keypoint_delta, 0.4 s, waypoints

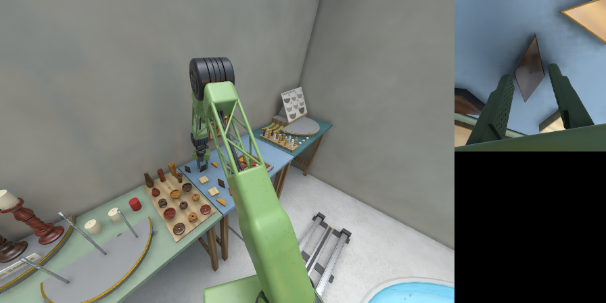R -167 709 791, 1 100 0, 100 -1 -6, 46. Base. Head -12 36. Camera 721, 0 58 81, 100 0 0

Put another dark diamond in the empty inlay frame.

R500502500519500498481500501 B500500499 E501500
